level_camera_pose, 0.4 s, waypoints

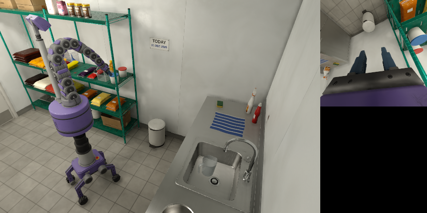R -515 851 1797, 34 87 36, -73 0 68, 42. Base. Camera 1425, 0 57 82, 100 0 0
R371713699534587536427500568042 B500500500

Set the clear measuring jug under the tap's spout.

B514388470
